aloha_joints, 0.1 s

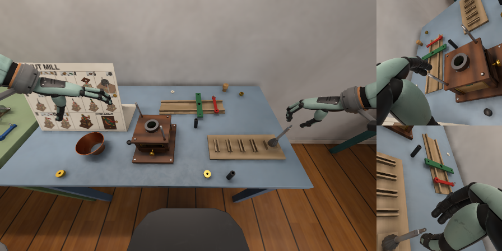R joints 11 83 15 115 126 -85 6, 428 -362 187, 0 -1 -100, 70 72 -1, 26, tips 13 20 104, 18 59 105, 3 58 105. L joints 67 107 -48 119 146 -67 -14, 421 299 241, 0 0 -100, -51 86 0, 81, tips 13 27 93, 17 -105 94, 3 -106 95. Torso joints 202. Base. Head 0 43. Camera 165 0 515, 60 0 -80, 0 -100 0
[1.167, 1.871, -0.831, 2.073, 2.546, -1.162, -0.247, 1.00, 0.013, 0.027, 0.093, 0.017, -0.105, 0.094, 0.003, -0.106, 0.095, 0.184, 1.449, 0.268, 2.010, 2.194, -1.489, 0.102, 0.32, 0.013, 0.020, 0.104, 0.018, 0.059, 0.105, 0.003, 0.058, 0.105, 0.202, 0.000, 0.000, 0.000, 0.000, 0.749]

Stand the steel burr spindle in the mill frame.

[1.167, 1.871, -0.831, 2.074, 2.546, -1.162, -0.246, 1.00, 0.013, 0.027, 0.093, 0.017, -0.105, 0.094, 0.004, -0.106, 0.095, 0.173, 1.431, 0.261, 2.018, 2.170, -1.479, 0.096, 0.32, 0.013, 0.020, 0.104, 0.017, 0.059, 0.105, 0.003, 0.059, 0.105, 0.202, 0.000, 0.000, 0.000, 0.000, 0.749]
